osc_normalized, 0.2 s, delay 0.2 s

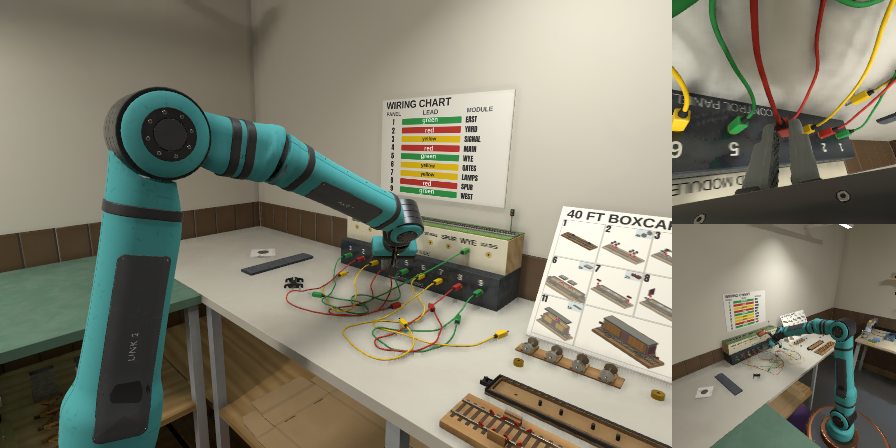R 712 -354 72, 68 20 -71, -28 96 1, 11. Camera -336 -447 417, 95 22 -21, 22 -97 0

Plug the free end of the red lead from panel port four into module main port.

[0.148, 0.146, 0.079, -0.003, 0.000, -0.207, 1.00]
